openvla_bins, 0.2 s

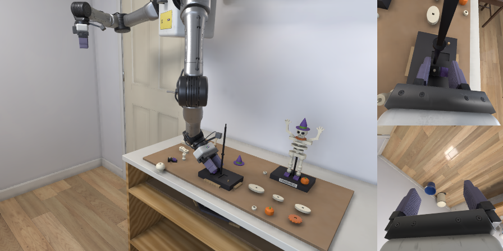R -548 -420 1313, -5 95 32, 33 32 -89, 94. L 117 176 1068, 56 78 -28, -66 21 -72, 40. Base. Camera 1366, 5 -95 -32

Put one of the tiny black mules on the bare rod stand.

128 128 128 128 128 128 255 128 129 128 128 128 128 81 128 128 128
